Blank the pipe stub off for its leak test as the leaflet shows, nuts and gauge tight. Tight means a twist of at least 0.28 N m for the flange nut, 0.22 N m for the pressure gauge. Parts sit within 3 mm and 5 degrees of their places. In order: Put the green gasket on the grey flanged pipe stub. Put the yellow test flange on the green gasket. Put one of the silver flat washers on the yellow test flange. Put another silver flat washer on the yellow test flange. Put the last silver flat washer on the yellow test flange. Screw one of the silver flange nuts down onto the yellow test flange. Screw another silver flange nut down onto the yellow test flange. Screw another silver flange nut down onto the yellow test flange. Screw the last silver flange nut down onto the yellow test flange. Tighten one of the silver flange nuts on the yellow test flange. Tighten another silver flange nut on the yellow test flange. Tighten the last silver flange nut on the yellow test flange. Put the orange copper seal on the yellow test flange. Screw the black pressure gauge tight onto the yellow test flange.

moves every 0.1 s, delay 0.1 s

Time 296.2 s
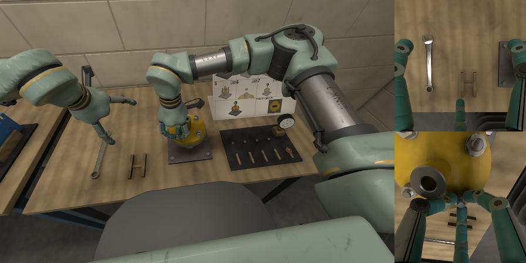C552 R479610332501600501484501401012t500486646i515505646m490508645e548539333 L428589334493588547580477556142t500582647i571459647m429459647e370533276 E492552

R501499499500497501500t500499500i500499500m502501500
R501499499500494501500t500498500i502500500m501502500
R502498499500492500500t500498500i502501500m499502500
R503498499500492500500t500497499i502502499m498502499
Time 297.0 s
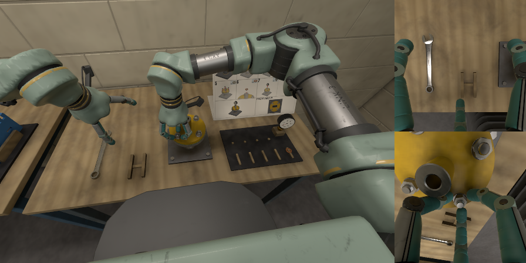C552 R480609332500600500495500400029t500477647i521510647m482512646e549538333 L428589334493588547580477556142t500582647i571459647m429459647e370533276 E492552

hold
R501488499i500501500
R502477499500499500500
R503469499500495500500
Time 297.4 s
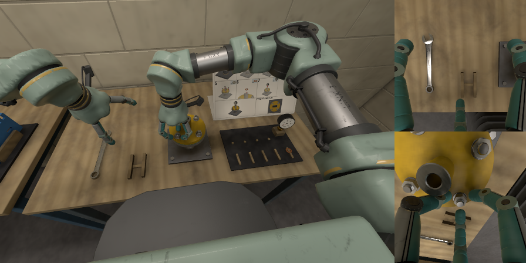C552 R480606332500600500495500400031t500476647i521512646m480512646e549536332 L428589334493588547580477556142t500582647i571459647m429459647e370533275 E492552

R505470499500489500500
R507477499500484500500
R508485500500480500500
R508491500500479500500
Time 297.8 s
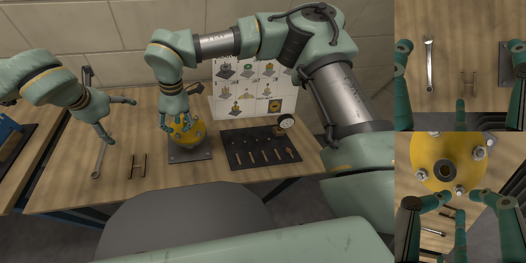C552 R482597333500600500513500401031t500476647i521512646m480512646e551530331 L428589334493588547580477556142t500582647i571459647m429459647e370533276 E492552

R508494500500478500500
R508495500500479500500
R508497500500479500500
R508497500500479500500
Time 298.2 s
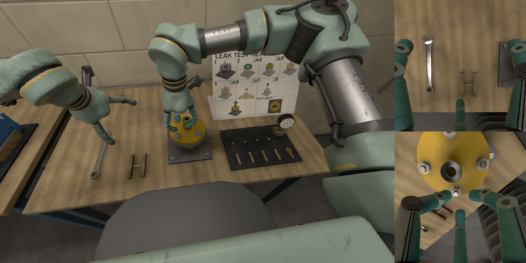C552 R484596333500600500539500408031t500476647i521512646m480512646e554527330 L428589334493588547580477556142t500582647i571459647m429459647e370533276 E492552

R508498500500479500500
R508498500500479500500
R508499500500479500500
R508499500500479500500
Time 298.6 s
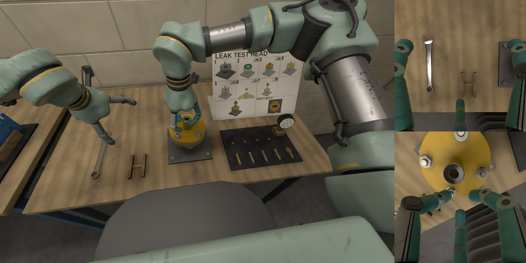C552 R486596333500600500562500422031t500476647i521512646m480512646e556526330 L428589334493588547580477556142t500582647i571459647m429459647e370533276 E492552

R509499500500479500500
R509498499500479500500
R508498499500479500500
R508499500500479500500
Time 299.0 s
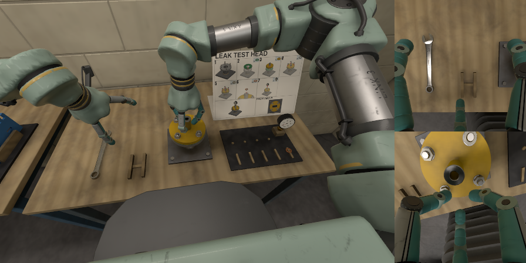C552 R489596333500600500581500441031t500476647i521512646m480512646e558525330 L428589334493588547580477556142t500582647i571459647m429459647e370533276 E492552

R508499500500479500500
R508499500500478500500
R508499500500478501500
R508500500500479500500
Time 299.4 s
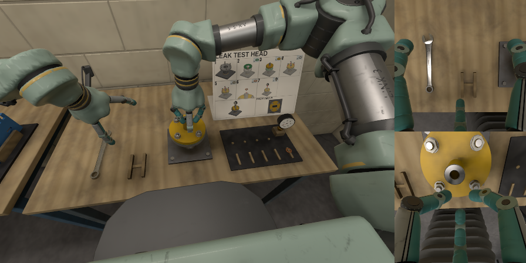C552 R491596334500600500593500462031t500476647i521512646m480512646e560524329 L428589334493588547580477556142t500582647i571459647m429459647e370533276 E492552

R508500500500479500500
R508501500500479500500
R508502500500479500500
R508503500500479500500
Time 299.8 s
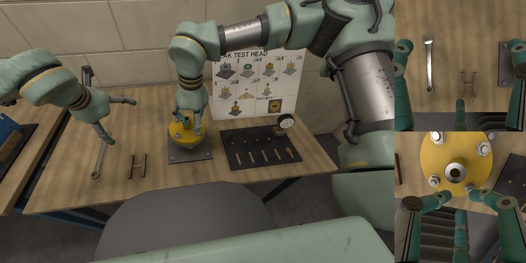C552 R494596334500600500599500488031t500476647i521512646m480512646e562524329 L428589334493588547580477556142t500582647i571459647m429459647e370533276 E492552

R508505500500479500500
R508507500500479500500
R508509499500479500500
R508510499500480501500
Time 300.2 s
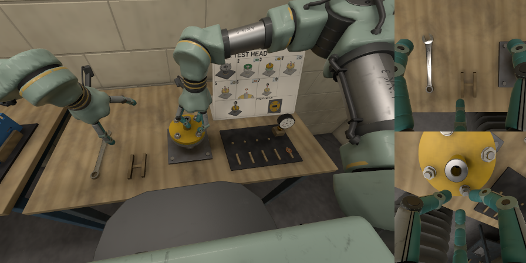C552 R497599335500600500598500519031t500476647i521512646m480512646e565524329 L428589334493588547580477556142t500582647i571459647m429459647e370533276 E492552

R508510500500481501500
R506509500500484500500
R505507500501488500500
R503507499501493500500
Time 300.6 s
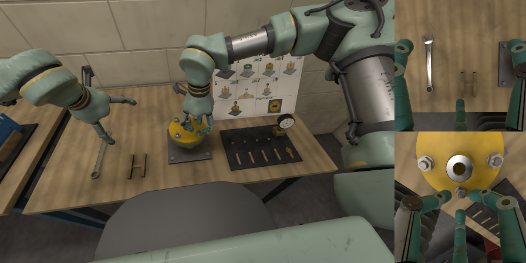C552 R498603335500600499593500537031t500476647i521512646m480512646e566526329 L428589334493588547580477556142t500582647i571459647m429459647e369533276 E492552

R502509499
R501510499
R501511499
R501510499
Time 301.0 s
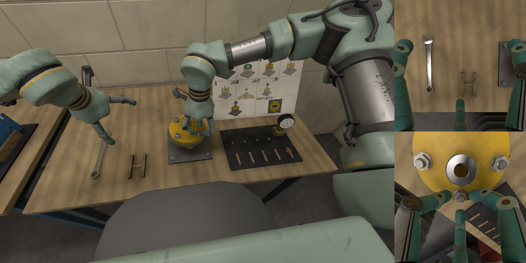C552 R499607335500600500591500541031t500476647i521512646m480512646e567528329 L428589334493588547580477556142t500582647i571459647m429459647e370533276 E492552

R501509498
R501506499
hold
hold
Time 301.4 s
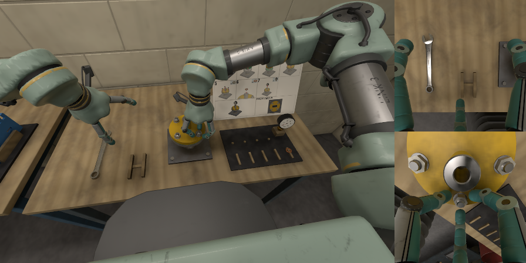C552 R499610335500600500591500541031t500476647i521512646m480512646e566530330 L428589334493588547580477556142t500582647i571459647m429459647e370533276 E492552

hold
Rt500504500i497499500m503498500
Rt500505500i496498500m504498500
Rt500505500m504497500
Rt500505500i496498500m504497500
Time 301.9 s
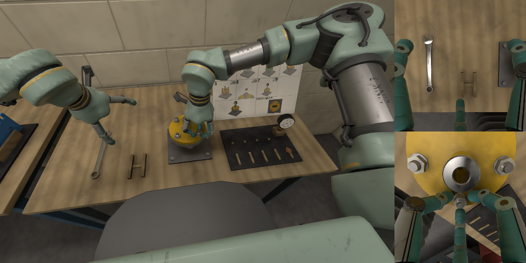C552 R499610335500600500591500541024t500481647i518510646m483510647e566530330 L428589334493588547580477556142t500582647i571459647m429459647e370533276 E492552

Rt500505500i496498500m504497500
Rt500505500i496498500m504498500
Rt500500499i496498500m505498500
Rt500502499i499499499m502499499
R501499499t500512494i487492492m514492492
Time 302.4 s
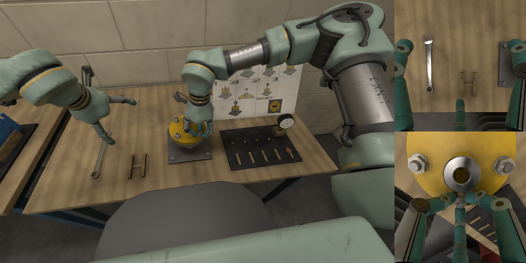C552 R499610335500600500591500541016t500484647i515508647m487508647e566530330 L428589334493588547580477556142t500582647i571459647m429459647e370533276 E492552

Rt500523488i475485482m525485481
Rt500529481i468481473m533481472
R501498499500503500500t500528482i469482474m532482473
R501498498500506500500
R501499498500511500500i470481475
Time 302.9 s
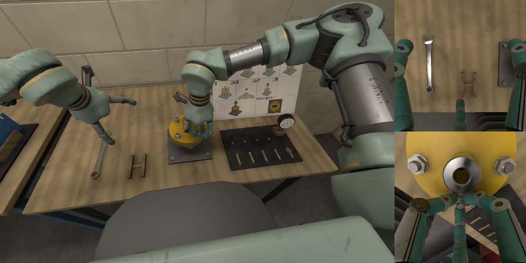C552 R499610335500600500592500539012t500486646i513508645m488507646e566530330 L428589334493588547580477556142t500582647i571459647m429459647e370533275 E492552

R501499498500514500500t500526483
R502499498500514500500
R501499498500513500500
R501499498500511500500i467484475m529479474
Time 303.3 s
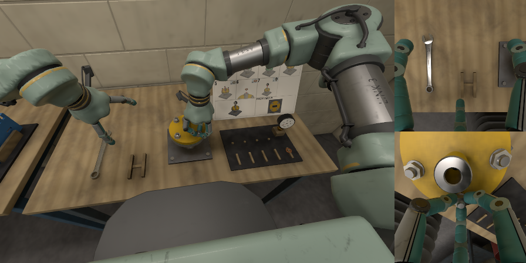C552 R499610335500600500597500524012t500486646i515506645m490508645e566531330 L428589334493588547580477556142t500582647i571459647m429459647e370533275 E492552

R501499499500510500500
R501499499500508500500
R501499499500507500500i465486474m527478475
R501499499500507500500
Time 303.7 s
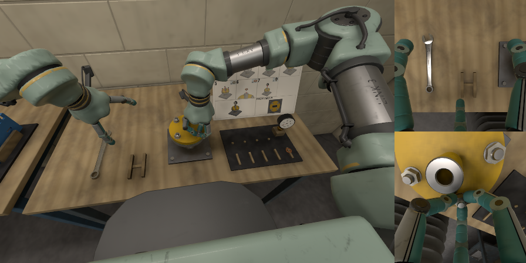C552 R499610335500600500599500512012t500487646i516505646m491509645e567532330 L428589334493588547580477556142t500582647i571459647m429459647e370533276 E492552

R501499499500506500500i464488474m526476475
R501499499500507500500
R501499499500507500500
R501499499500507500500t501526483i464489474m525475475
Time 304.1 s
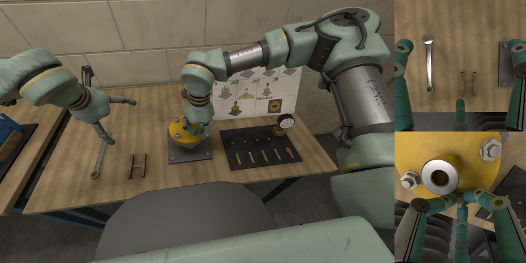C552 R499610335500600500600500505012t500487646i516504646m491510645e567532330 L428589334493588547580477556142t500582647i571459647m429459647e370533276 E492552

R501498499500506500500
R501498499500505500500t501526484i463490474m524473475
R501499499500504500500
R501499499500503500500t501526484i462492474m523472475
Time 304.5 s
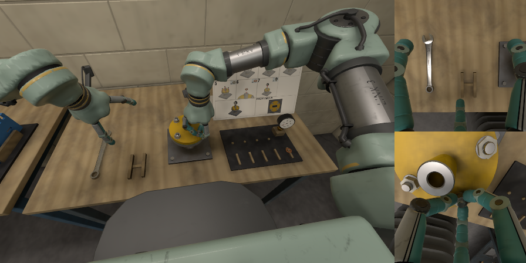C552 R499610334500600500600500498012t500487646i516504646m492510645e567532330 L428589334493588547580477556142t500582647i571459647m429459647e370533276 E492552

R501499499500503500500t501526484
R501499499500503500500t501526483i461493473m522471475
R501499499500503500500t501526483
R501498499500503500500t501526483
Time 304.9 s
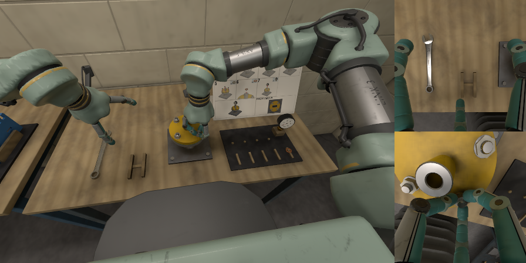C552 R499610334500600500600500496012t500487646i516504646m492510645e567532330 L428589334493588547580477556142t500582647i571459647m429459647e370533276 E492552

R501498499500503500500t502526483i460494473m522470474
R501499499500504500500t502526484
Rt502526483m521469474
R502499499500504501500t502526483i460495472
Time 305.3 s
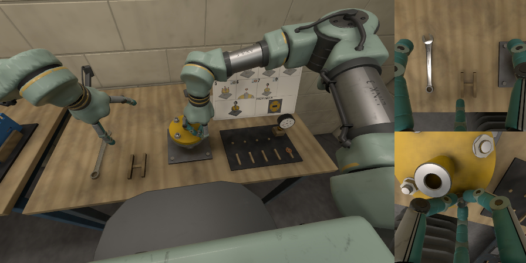C552 R499610334500600500600500493013t500487646i516504646m492510645e567533330 L428589334493588547580477556142t500582647i571459647m429459647e370533276 E492552

Rt502526483i459495472m521468474
R501499499500504500500t502526483i459496472
Rt502526483
R501499499500499500500t502526483m520467473
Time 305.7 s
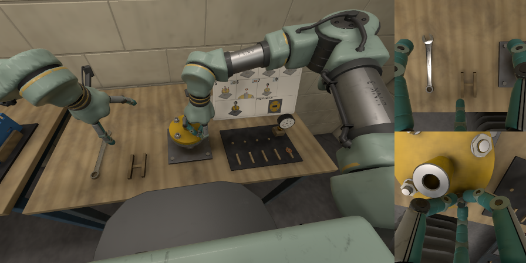C552 R499610334500600500600500490013t500487646i516504646m492510645e567533331 L428589334493588547580477556142t500582647i571459647m429459647e370533276 E492552

Rt502526483i458497472m520466473
Rt503526483
Rt503526483i458497472m520466473
R501499499500502500500t503526484i458498472
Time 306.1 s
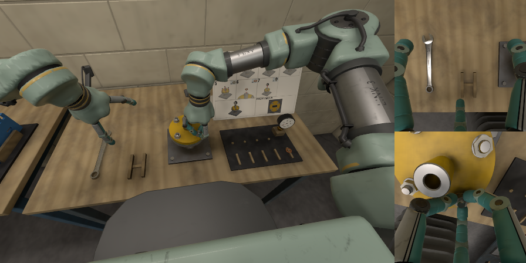C552 R499610335499600500600501493012t500487646i516505646m491509645e567533330 L428589334493588547580477556142t500582647i571459647m429459647e370533275 E492552

R501499499500501500500t502517491i471497484m518479483
R501499499500498500500t500503499i495500499m503496499
R501499499500495500500t500499500i501500500m499500500
R502498500500492500500t500498500i501501500m498500500
R502497501500492500500t500497499i502502499m497501499
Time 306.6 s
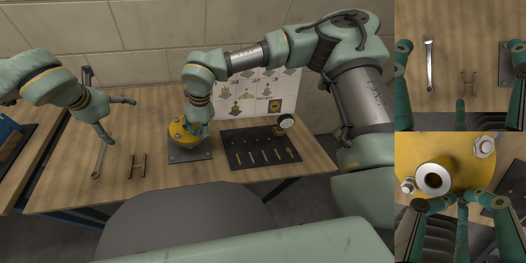C552 R499610335500600500600500497017t500484647i518505646m490511646e567532331 L428589334493588547580477556142t500582647i571459647m429459647e370533276 E492552

Rt500494500i504504500m493502500
R501498500500498500500t500493499i504506500m490502500
Rt500494500i502505501m492501501
R501499499
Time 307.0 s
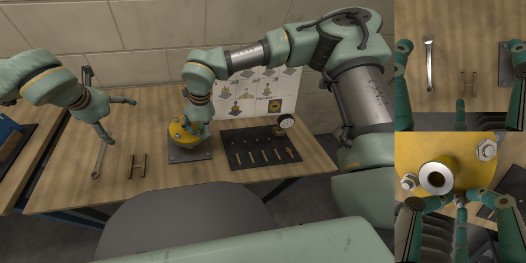C552 R499609335500600500600500503029t500478646i521509646m482512646e567532330 L428589334493588547580477556142t500582647i571459647m429459647e370533276 E492552

Rt500499501
R501494499i499501500m499499500
R501482499
R501469499
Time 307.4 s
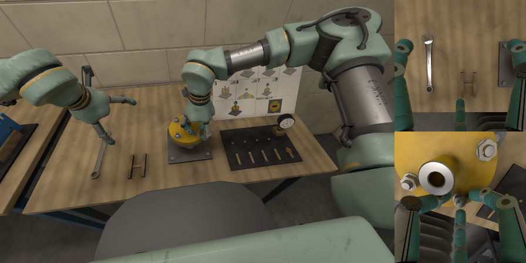C552 R499609335500600500600500503032t500476647i521512647m480512646e567531330 L428589334493588547580477556142t500582647i571459647m429459647e370533276 E492552

R501462499
R501466499
R500478499
hold
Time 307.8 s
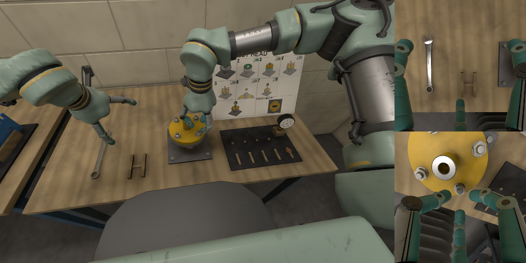C552 R499597335500600500600500503032t500476647i521512647m479512646e568523328 L428589334493588547580477556142t500582647i571459647m429459647e370533276 E492552

hold
hold
hold
hold
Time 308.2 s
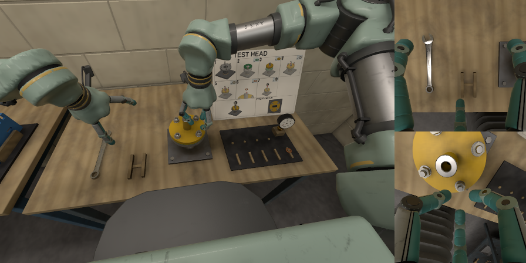C552 R499596335500600500600500503032t500476647i521512647m479512646e568523328 L428589334493588547580477556142t500582647i571459647m429459647e370533276 E492552

hold
Rt500495502i505503502m495503502
Rt500478505i520511505m480512505
Rt500461504i537521504m464521504
Rt500455498i541524498m458525498
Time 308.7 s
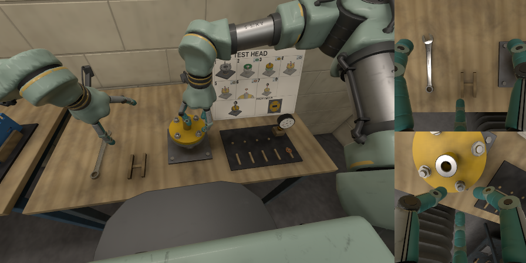C552 R499596335500600500600500503075t500454652i539522652m461522651e568523328 L428589334493588547580477556142t500582647i571459647m429459647e370533276 E492552

Rt500465495i532519495m468519495
Ri517510495
Rt500491498
Rt500497499m498501499
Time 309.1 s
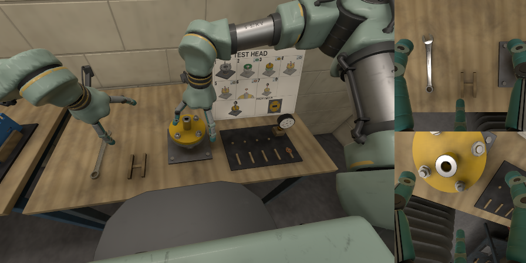C552 R499596335500600500600500503142t500419647i570540647m430541647e568523328 L428589334493588547580477556142t500582647i571459647m429459647e370533276 E492552

hold
Rt500504500i498499500m502499500
R502491499t500512500i491495500m509494500
R503482499t500512500i490494500m510494500
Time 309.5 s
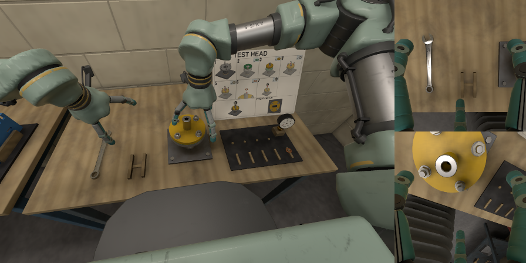C552 R499595335500600500600500503138t500423647i567539647m433539647e568523328 L428589334493588547580477556142t500582647i571459647m429459647e370533275 E492552

R513478498502503500500t500510499i491495499m509494499
R526482497504507500500t500506499i491495499m509495499
R542489496506512500500t500505500i491495500m510494500
R551495497508514500500t500505500i490494500m511494500
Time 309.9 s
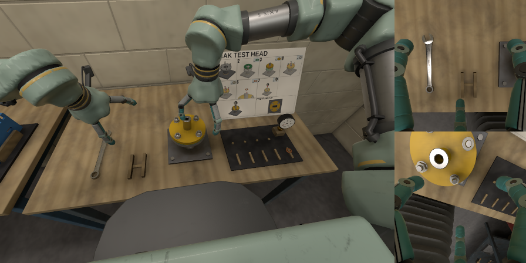C552 R507589335500600504600500496111t500435646i554532646m446531646e576519324 L428589334493588547580476556142t500582647i571459647m429459647e370533276 E492552

R556501497508515500500t500506500i489494500m511494500
R556505497509515500500t500508500i490494500m511494500
R555509496508516500500t500508500i490494499m511494498
R553514496508515500500t500508500i490494495m511494494
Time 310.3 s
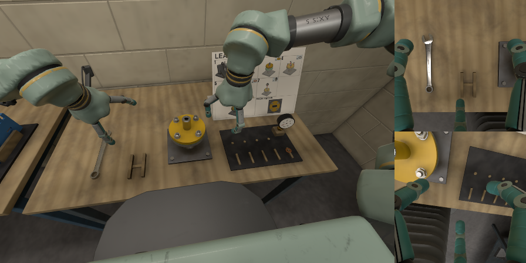C552 R527590335501599515597503477086t500443647i542524646m459524646e595520317 L428589334493588547580477556142t500582647i571459647m429459647e369533276 E492552

R551519496508515500500t500508500i490494492m510494491
R550523496508514500500t500509500i488493488m511493489
R549525496507514500500t500511496i489494491m510494492
R549525497507514500500t500512492i490495494m509495495
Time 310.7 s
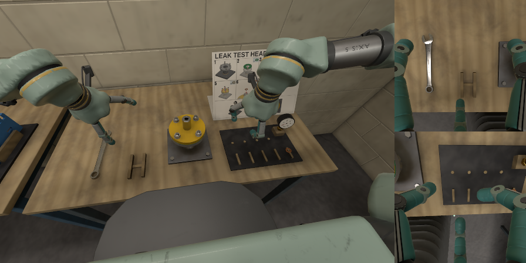C552 R545599334504597524591506460056t500455646i527516635m473515634e611527308 L428589334493588547580477556142t500582647i571459647m429459647e369533276 E492552

R548526497507514499500t500512489i496498498m502499498
R548526497508514499500t500513490i496497499m504498499
R548526496508514499500t500510494
R548525496508514500500t500507497e529523465
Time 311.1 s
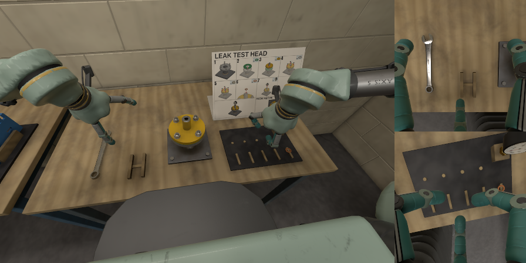C552 R563608334509594532583511445036t500471633i522512633m478513632e623537296 L428589334493588547580477556142t500582647i571459647m429459647e369533276 E492552

R548525496508514500500t500505499
R548525497508513500500t500496502i495497498m505497498
R546524497507513500500t500497501i500501500m500500501
R543522497507512500500t500502500i501501501m499501501
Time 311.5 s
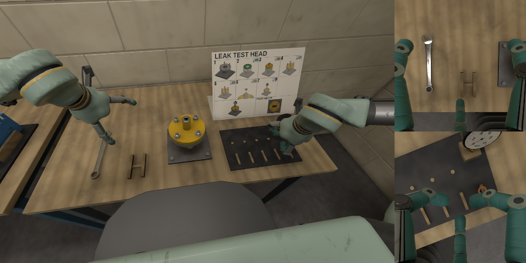C552 R581618333514591538572517433032t500471634i519511632m482511632e633546282 L428589334493588547580477556142t500582647i571459647m429459647e369533276 E492552

R535518497506510500500
R527514497504508499500t500504499
R516508498503505499500
R507503499
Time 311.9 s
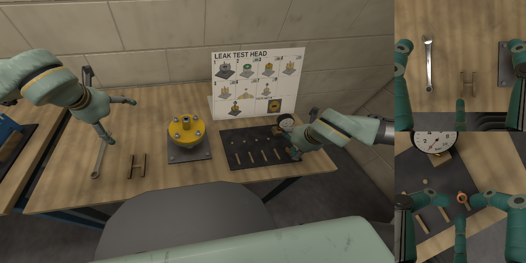C552 R592624333519589542565521426032t500476633i521512633m480512633e637551273 L428589335493588547580477556142t500582647i571459647m429459647e369533276 E492552

hold
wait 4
R498498499
hold
hold
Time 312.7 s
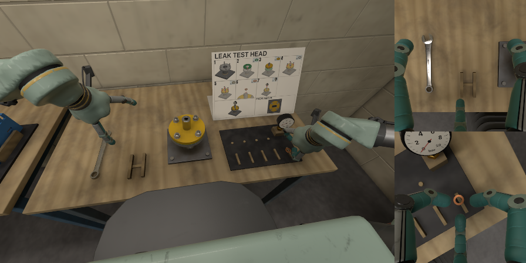C552 R592624333519589542564521426032t500476633i521512633m480512633e637551273 L428589334493588547580477556142t500582647i571459647m429459647e369533276 E492552

hold
R499501500496500502500
R500505500491500504500
R501508501487500506500
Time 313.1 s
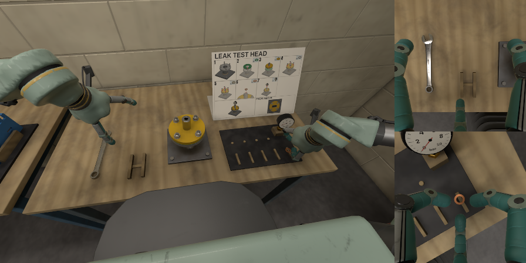C552 R592625333518591538564519425032t500476633i521512633m480512633e637551273 L428589335493588547580477556142t500582647i571459647m429459647e369533276 E492552

R501510501485500507500
R500511501483500508500
R500511501483500508500
R500511501483500508500
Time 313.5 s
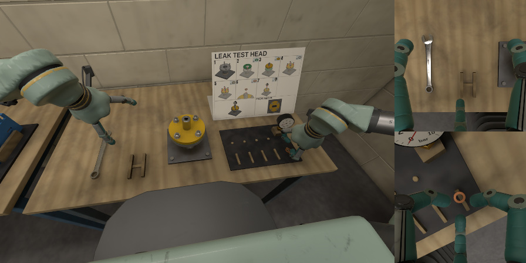C552 R592630333509598518562509422032t500476633i521512633m479512633e636549277 L428589334493588547580477556142t500582647i571459647m429459647e369533276 E492552

R500510501485500508500
R500511501488500507500
R500512500491500505500
R500512499
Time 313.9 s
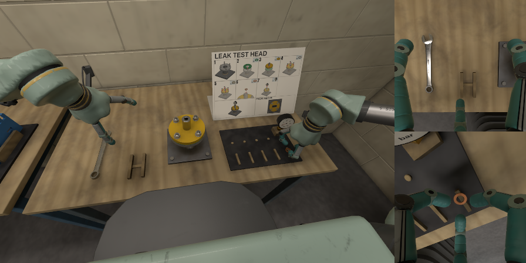C552 R592635333500600502562501422032t500476633i521512633m479512633e633549282 L428589334493588547580477556142t500582647i571459647m429459647e369533276 E492552

R500510499
R500506499
R499502499
hold
